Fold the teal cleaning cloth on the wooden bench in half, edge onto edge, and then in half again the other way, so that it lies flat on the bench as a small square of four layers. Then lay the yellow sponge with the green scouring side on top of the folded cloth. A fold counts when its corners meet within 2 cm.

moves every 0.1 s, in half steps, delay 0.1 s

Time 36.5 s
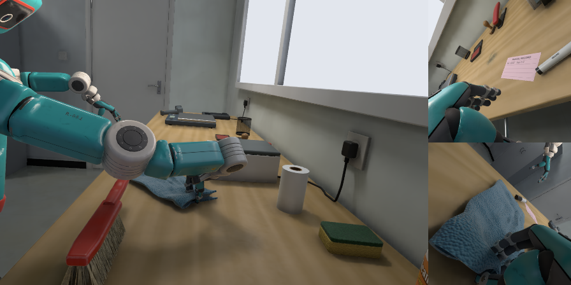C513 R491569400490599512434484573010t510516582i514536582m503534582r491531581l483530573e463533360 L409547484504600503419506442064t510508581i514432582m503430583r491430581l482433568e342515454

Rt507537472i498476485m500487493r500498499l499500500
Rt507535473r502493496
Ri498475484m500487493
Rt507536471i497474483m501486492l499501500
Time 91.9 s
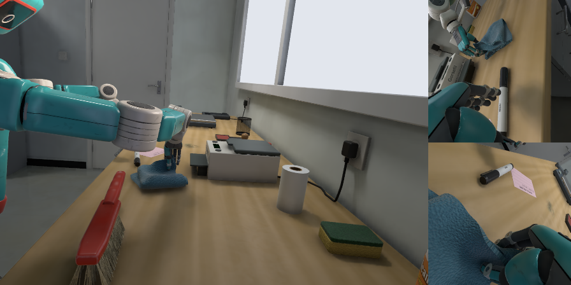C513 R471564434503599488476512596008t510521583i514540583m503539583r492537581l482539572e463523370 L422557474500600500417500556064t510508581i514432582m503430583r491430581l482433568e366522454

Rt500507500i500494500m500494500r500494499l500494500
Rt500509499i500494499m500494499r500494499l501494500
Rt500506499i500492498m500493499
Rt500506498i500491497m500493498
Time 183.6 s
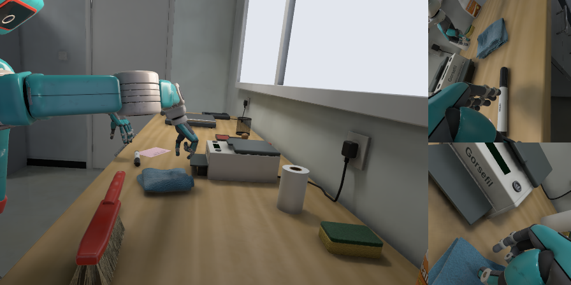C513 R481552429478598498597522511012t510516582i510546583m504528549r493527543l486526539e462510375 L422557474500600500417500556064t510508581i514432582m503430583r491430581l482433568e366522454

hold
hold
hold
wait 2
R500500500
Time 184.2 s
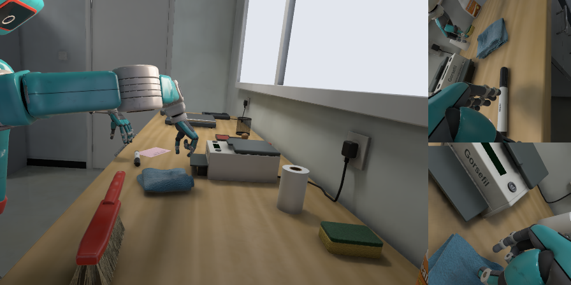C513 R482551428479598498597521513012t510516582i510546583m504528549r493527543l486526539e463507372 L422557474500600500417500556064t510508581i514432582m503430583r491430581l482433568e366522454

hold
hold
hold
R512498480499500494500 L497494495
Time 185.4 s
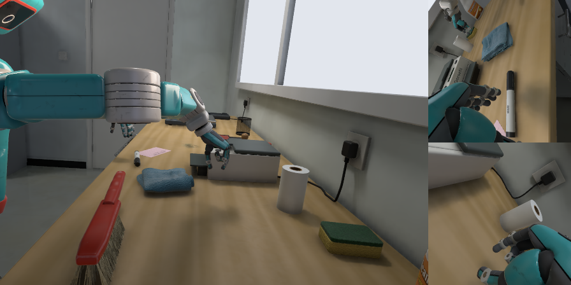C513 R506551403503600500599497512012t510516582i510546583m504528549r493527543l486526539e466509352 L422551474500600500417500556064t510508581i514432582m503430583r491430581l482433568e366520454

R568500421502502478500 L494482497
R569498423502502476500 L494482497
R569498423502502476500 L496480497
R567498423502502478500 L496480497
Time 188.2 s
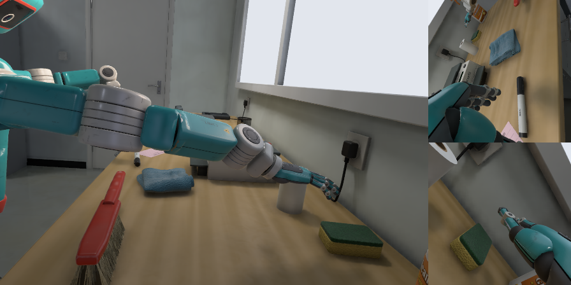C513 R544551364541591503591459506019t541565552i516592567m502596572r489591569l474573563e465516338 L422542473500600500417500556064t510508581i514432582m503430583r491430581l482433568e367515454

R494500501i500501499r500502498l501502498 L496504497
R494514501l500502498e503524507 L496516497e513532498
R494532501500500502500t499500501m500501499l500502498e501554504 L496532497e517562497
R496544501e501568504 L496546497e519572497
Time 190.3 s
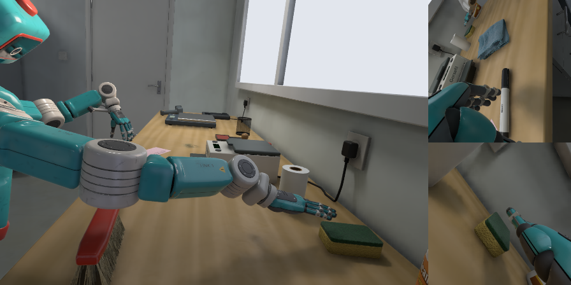C513 R543565364541591503591459506019t537568549i518593566m503601567r489596564l474581556e465534337 L422555473500600500417500556064t510508581i514432582m503430583r491430581l482433568e372538453

Re504486509
hold
Ri500499500e506484511
Ri500502497
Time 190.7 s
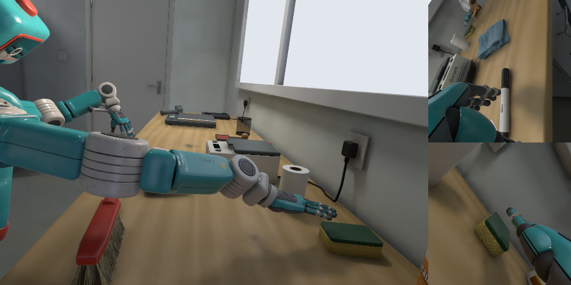C513 R544565364541591503591459506019t537568549i518593566m503601567r489596564l474581556e465531337 L422555473500600500417500556064t510508581i514432582m503430583r491430581l482433568e372539453

Re506482513
hold
hold
hold
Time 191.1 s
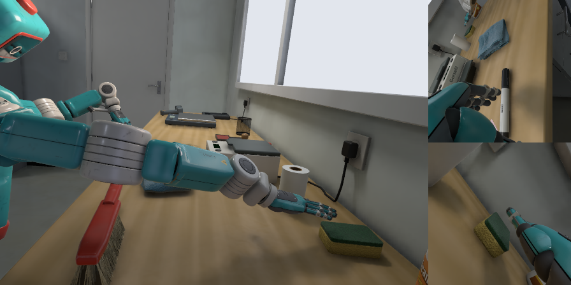C513 R544565364541591503591459506019t537568549i517593566m503601567r489596564l474581556e465528338 L422555473500600500417500556064t510508581i514432582m503430583r491430581l482433568e371538453

R496498499i500499500e504492511
Ri500502498e504494511
hold
Ri500502498m500495505
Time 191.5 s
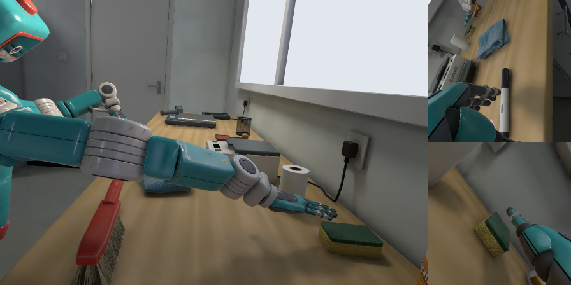C513 R544565364541591503591459506018t537568549i517592567m503601567r489596564l474581556e466527339 L422556473500600500417500556064t510508581i514432582m503430583r491430581l482433568e372538453

Ri500502498
Ri500502497
Rm500497502
hold
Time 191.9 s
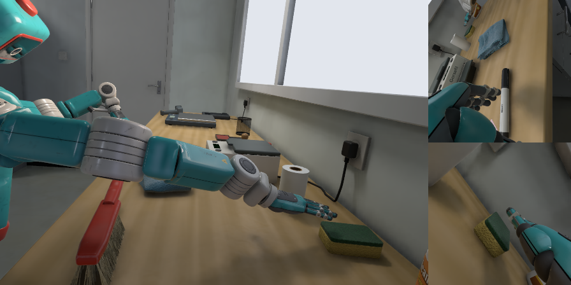C513 R544565364541591503591459506017t537568549i517595564m503596572r489596564l474581556e466527339 L422555473500600500417500556064t510508581i514432582m503430583r491430581l482433568e372539453

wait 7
R494496497
hold
hold
hold
R506504501501502496500
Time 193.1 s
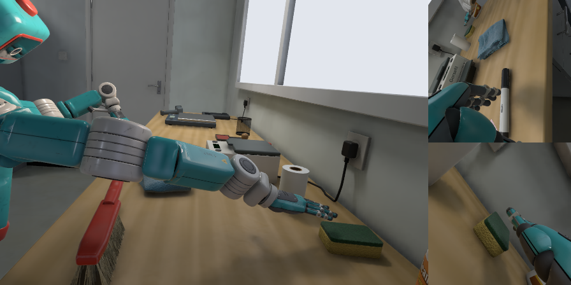C513 R544565364541591503591459506016t537568549i517595564m503595573r489596564l474581556e465527338 L422555473500600500417500556064t510508581i514432582m503430583r491430581l482433568e372539453

R518512501501502494500
R522518502501500494500
R520520502501500494500
R510518500499500494500
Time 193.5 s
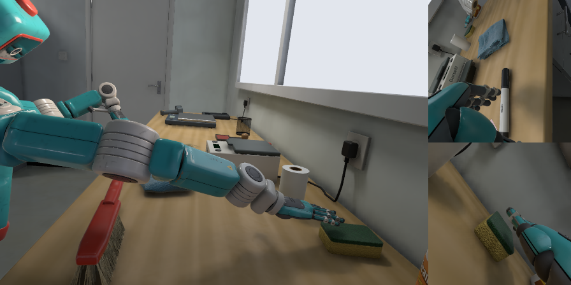C513 R548568364544590503590456505016t537568549i517595564m503595573r489596564l474581556e467529345 L422556473500600500417500556064t510508581i514432582m503430583r491430581l482433568e372539453

R500516500
R496514499500502498500
R494510499
R492504499500500498500
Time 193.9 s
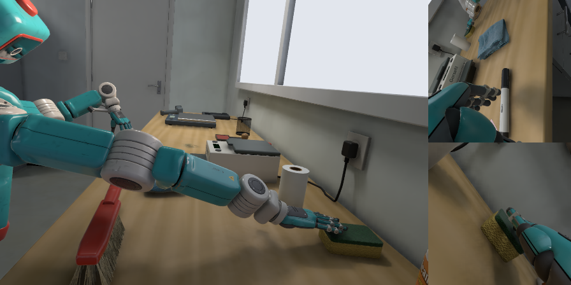C513 R550572364546589502589454505016t537568549i517595564m503595573r489596564l474581556e468534351 L422555473500600500417500556064t510508581i514432582m503430583r491430581l482433568e371539453

hold
R492498500
hold
hold
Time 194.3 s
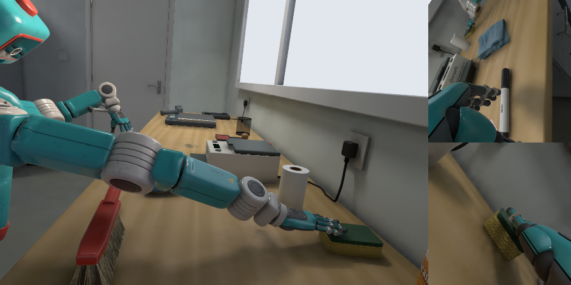C513 R551572365547588503588453505017t537568549i517595564m503595572r489596564l474581556e467536352 L422555473500600500417500556064t510508581i514432582m503430583r491430581l482433568e372539453

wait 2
R494498499
Re501514514
R494500499
R493500497500500502500
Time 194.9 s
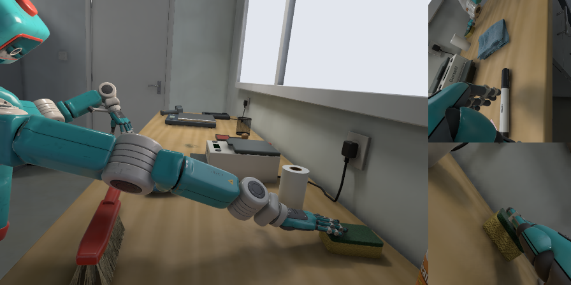C513 R551573365547588503588453505017t537568549i517595564m503595572r489596564l474581556e467537353 L422555473500600500417500556064t510508581i514432582m503430583r491430581l482433568e372538453

R491498496
R487496495500502502500
R479496492499502504500e501476474
R469496490501502506500e503468452
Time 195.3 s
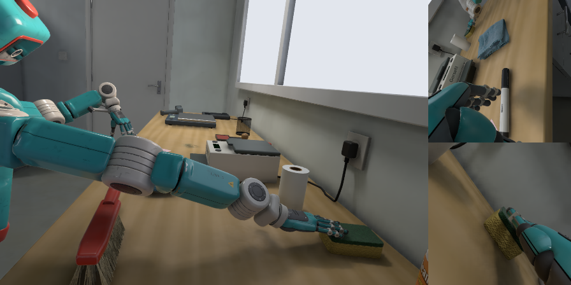C513 R551573364546589502589454505017t537568549i517595564m504596572r489596564l474581556e467536353 L422555473500600500417500556064t510508581i514432582m503430583r491430581l482433568e372538453

R466494487500502508500e496474446
R464492487500502508500e494484454
R467494490499502508500m499498502e492494466
R475496493499502506500
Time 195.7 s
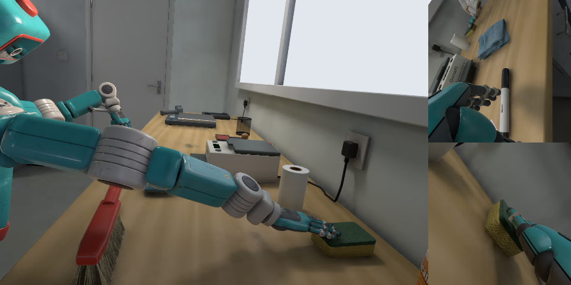C513 R545572362541591502591459504018t537568549i517595564m504597571r489596564l474581556e466531341 L422555473500600500417500556064t510508581i514432582m503430583r491430581l482433568e372539453

R485498495
hold
R494498501
hold
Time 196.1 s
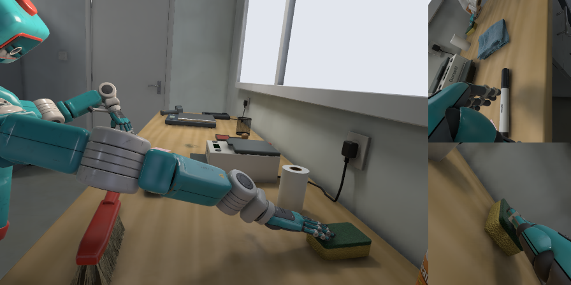C513 R542572361538592501592462503018t537568549i517595564m503597571r489596564l474581556e465530337 L422556473500600500417500556064t510508581i514432582m503430583r491430581l482433568e372538453

R494498499
R493498497500500502500
R479496492501502506500
R466492486500504510500
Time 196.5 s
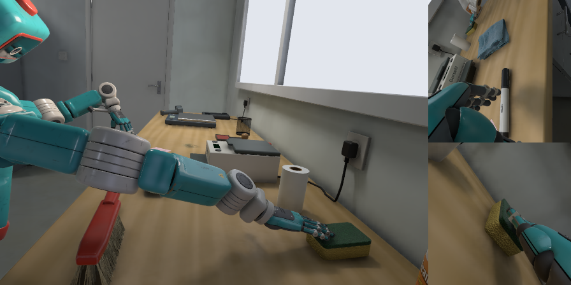C513 R541572360537593501593463503018t537568549i517595564m503597571r489596564l474581556e465530335 L422556473500600500417500556064t510508581i514432582m503430583r491430581l482433568e372538453

R457490482500504512500
R451492481499504514500
R449492480501504514500
R449490480501506514500
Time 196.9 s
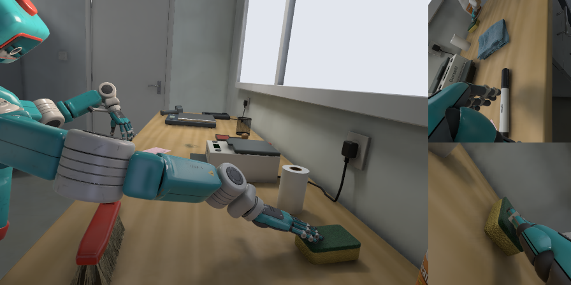C513 R534570357530595500595470500018t537568549i517595564m503597571r489596564l474581556e461530328 L422555473500600500417500556064t510508581i514432582m503430583r491430581l482433568e372538453

R449490478499506514500
R451490479499506516500
R451490479501506516500
R451490479501506514500
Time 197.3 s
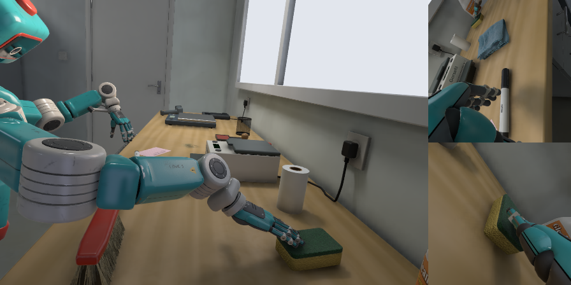C513 R523569352519598499598481496018t537568549i517595564m503597571r489596564l474581556e456531320 L422555473500600500417500556064t510508581i514432582m503430583r491430581l482433568e372538453

R451492479501506514500e479514480
R453492481501506516500
R458492484501506514500
R468490486500506510500
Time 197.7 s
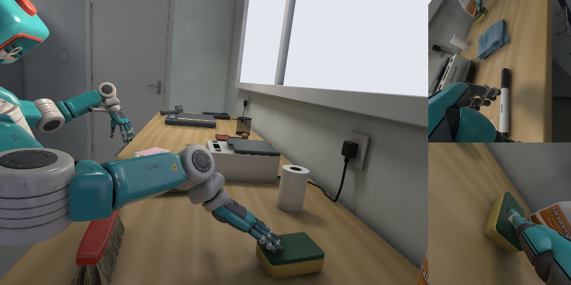C513 R513567348508600499599492492018t537568549i517595564m503597571r489596564l474581556e451534314 L422556473500600500417500556064t510508581i514432582m503430583r491430581l482433568e372538453

R483482491501510506500
R499470496502516502500
R509456498502524498500
R514448501503530496500
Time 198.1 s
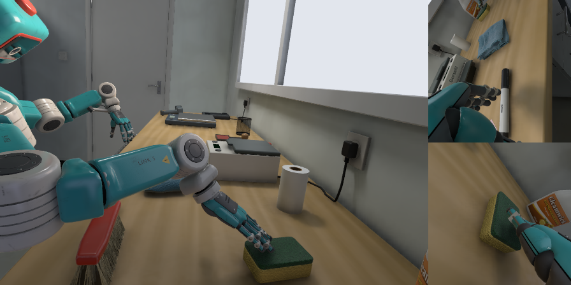C513 R510563346503600500599497484017t537568549i517595564m503595573r489596564l474581556e450534314 L422555473500600500417500556064t510508581i514432582m503430583r491430581l482433568e372538453

R518456499503536496500
R521470498502536498500
R521482498502536498500
R521488498503536496500
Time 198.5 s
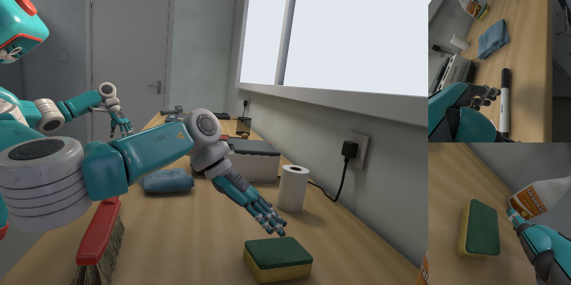C513 R514555346505600501591496460017t537568549i517595564m503595573r489596564l474581556e455531318 L422556473500600500417500556064t510508581i514432582m503430583r491430581l482433568e372538453

R521490498503536496500
R521490498503536496500
R521490498503538496500
R523490498502538498500
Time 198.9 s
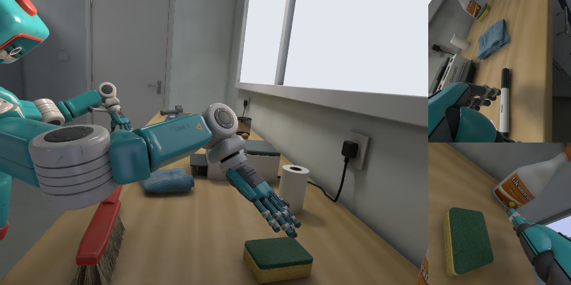C513 R519553346507600501577495437017t537568549i517595564m503595573r489596564l474581556e459527325 L422556473500600500417500556064t510508581i514432582m503430583r491430581l482433568e372538453

R523492496502536498500
R521492498503534496500
R519490497503534496500
R519490497502532498500
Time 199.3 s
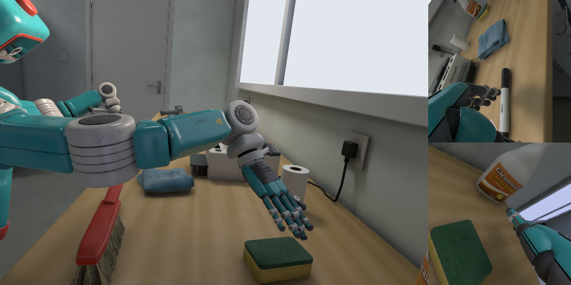C513 R525551345509600501557496418017t537568549i517595564m503595573r489596564l474581556e464524334 L422556473500600500417500556064t510508581i514432582m503430583r491430581l482433568e372538453

R513492498502524498500
R506494499500516498500
hold
hold
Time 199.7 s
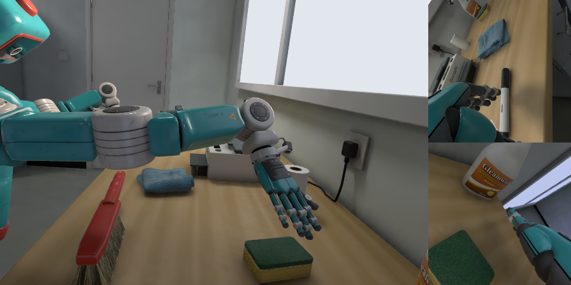C513 R529550345510599501541497409017t537568549i517595564m503595573r489596564l474581556e467522344 L422556473500600500417500556064t510508581i514432582m503430583r491430581l482433568e372539453

hold
Rt503499500
Rt516486506i499500500m500499500r500499500
Rt519463517i498496503m500498499r501498502l501500500
Rt504441526i497496504m500495499r502497502l503501499
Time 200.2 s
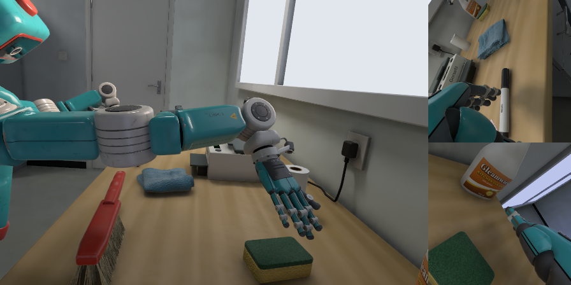C513 R529550345511599501540496408019t541566550i517595564m503595573r489595565l474581556e467522345 L422556473500600500417500556064t510508581i514432582m503430583r491430581l482433568e372539453

Rt475430521i498494504m500495498r503494503l505502498
Rt459440505i499497501m500498498r502496501l505502498
Rt464461494i500499499m500498498r501498501
Ri500501498m500499499r500499500
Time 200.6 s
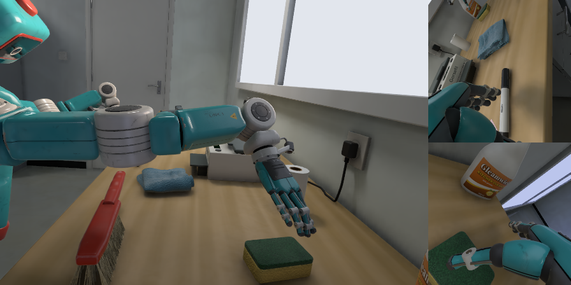C513 R529550345511599500540496408063t532494578i514587572m503589572r491590568l478583554e467522345 L422556473500600500417500556064t510508581i514432582m503430583r491430581l482433568e372538453

Rt492493496i500501498
Rt499498498i500501497
Rt497500499
Rt498500499i500501498
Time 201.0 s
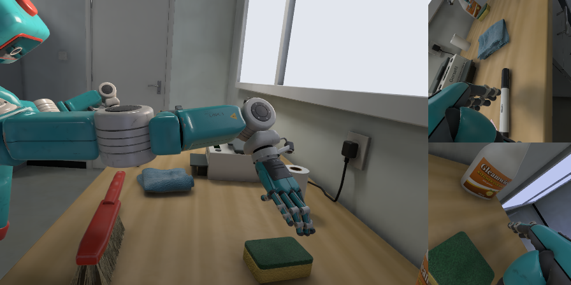C513 R529550345511599500540496408063t512475570i514587572m503588571r491589568l479583554e467522345 L422556473500600500417500556064t510508581i514432582m503430583r491430581l482433568e372539453

R494502499500502498500t498503502i500494504m500495504r500495504l501497504
R496512501503506496500t500504504i500495504
R497524504503508494500i500495504m500495504r500495504l501497504
R497538504502510490500i500495504m500495504r500495504l501496504
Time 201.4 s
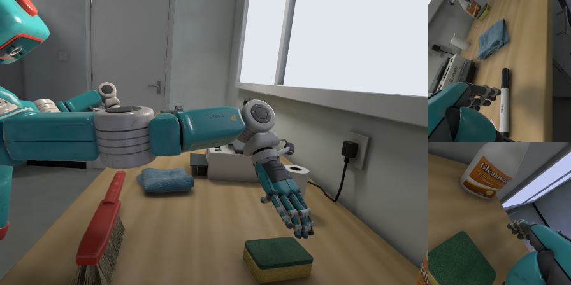C513 R529551345512599501538497408063t510478572i514583574m503584573r491585571l480581557e467523345 L422555473500600500417500556064t510508581i514432582m503430583r491430581l482433568e372538453

R497548504502512490500t500501501m500495503r500495504l501496504
R498552502503508494500t500501501m500496503r500496503
R496548501t500503502
R494538501t500504502i500499500l500499501
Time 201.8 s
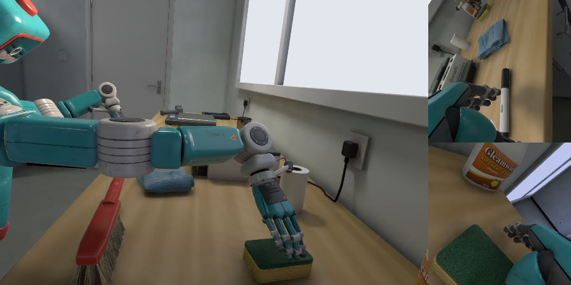C513 R530561346517598502531496405063t510480575i514578577m503579577r491579575l481577561e467527345 L422555473500600500417500556064t510508581i514432582m503430583r491430581l482433568e372538453

R494528499t500502501i500498501m500499501
Ri500500499m499500500
R494502499t500501501i500500499
Rt501501501
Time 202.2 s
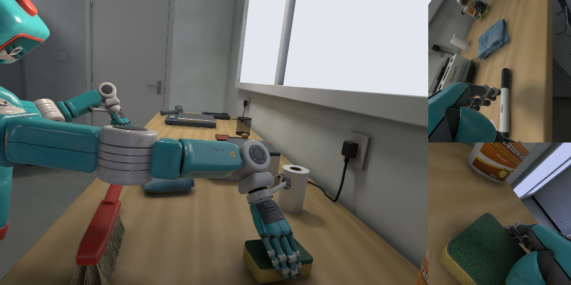C513 R530568346517598502531496405063t510483576i514577578m503578579r491579576l481576562e467530345 L422556473500600500417500556064t510508581i514432582m503430583r491430581l482433568e372539453

Rt500501501i500501500
Rt500504502i500496503m501492504r500492504l500494504
Rt499512505i500491506m501487504r500487505l500490507
Ri500488505m500487503r500487504l500490506
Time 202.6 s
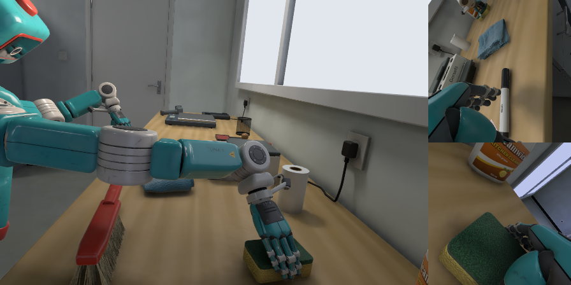C513 R530568346517598502531496405063t510486578i514576579m502574580r491575578l481573565e467530345 L422556473500600500417500556064t510508581i514432582m503430583r491430581l482433568e372539453

Rt500508503i500488503m500489501r500489501l500491505
Rt500509501i500489501r500495500
Rt500508501r500495500
Rt500501501i500498501m500499501r500495500l501495502
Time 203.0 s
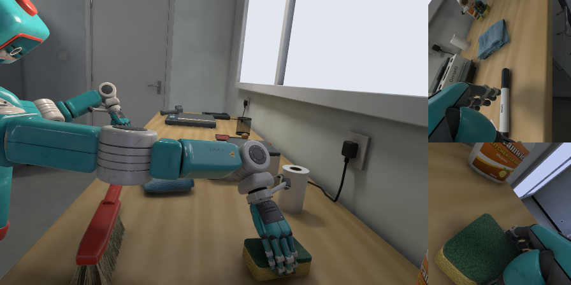C513 R530568346517598502531496405058t510495582i514563582m503563582r491563580l481563570e467530345 L422556473500600500417500556064t510508581i514432582m503430583r491430581l482433568e372538453

Rt500504501i500494500m500495500r500491500l501492502
Rl500492501
Ri500494500
hold
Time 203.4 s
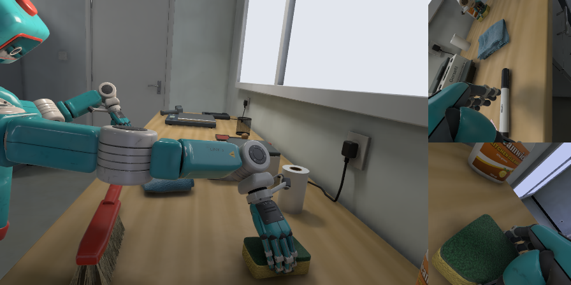C513 R530568346517598502531496405055t511494582i514560582m503559582r491557580l482556572e467530345 L422556473500600500417500556064t510508581i514432582m503430583r491430581l482433568e372538453

Rt499507501m500498500r500496500l500498500
hold
R494496501i500497500 L496496497
R494484501r501496500e500500510 L494486497e509488496
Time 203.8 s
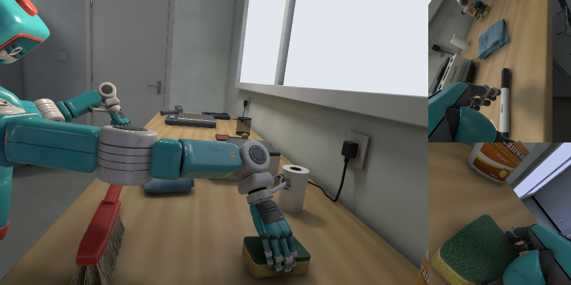C513 R530568346517598502531496405054t511495582i514559583m503558582r491556580l481555572e467530345 L422555473500600500417500556064t510508581i514432582m503430583r491430581l482433568e372538453

R494468499e500490512 L494470497e512472492
R494456497i500497500l500498500e499480514 L497456495e514458490
R494450499e499478516 L497452495e516454491
R494456499e499478516 L494456497e514456490
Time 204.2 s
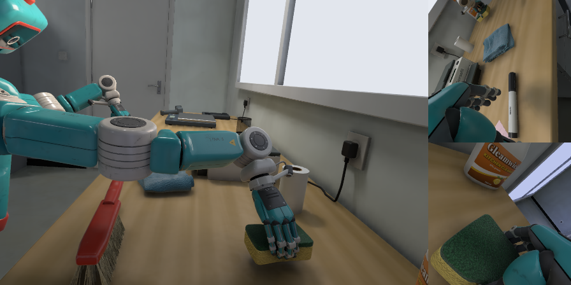C513 R530560346517598502531496405053t511495582i514559582m503557582r492555581l481554572e467527345 L422548473500600500417500556064t510508581i514432582m503430583r491430581l482433568e373534452

R494464501m500499500e499476518 L496464497e512458492
R494468501e498478520 L496470497e510460492
R494478501e498482522 L496480497e510468492
Rt499507501e499494518 Le509482494
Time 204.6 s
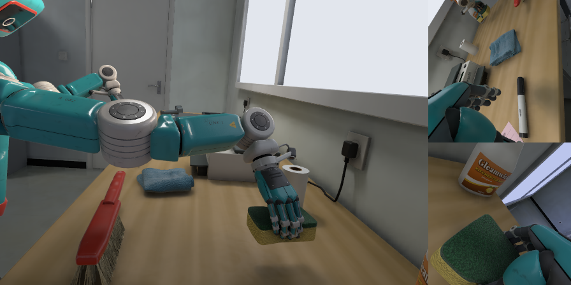C513 R531553346517598502531496405053t511495582i514558582m503557582r492554581l481554572e466522348 L422541473500600500418500557064t510508581i514432582m503430583r491430581l482433568e375525451

hold
Ri500497500
hold
L494498497
Rm500498500
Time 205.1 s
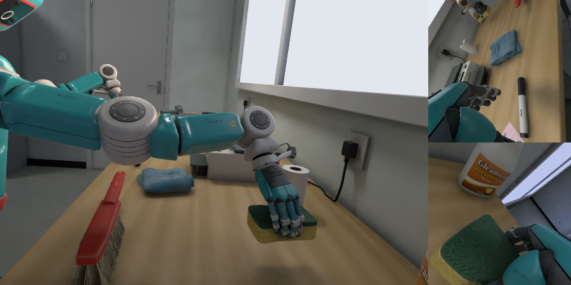C513 R531553346517598502531496405052t511495582i514558582m503557582r492554581l481554572e466522349 L422541473500600500417500556064t510508581i514432582m503430583r491430581l482433568e375524450

Rr500497500e502492502
hold
Ri500497500e502486502
hold
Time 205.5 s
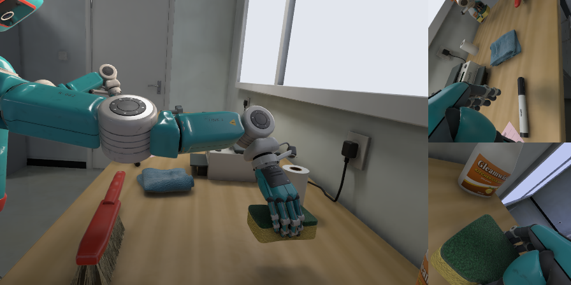C513 R531553346517598502531496405052t511495582i514558582m503556583r492554581l481554572e466521348 L422540473500600500417500556064t510508581i514432582m503430583r491430581l482433568e375524450

Re501484504
hold
Re501486506
hold
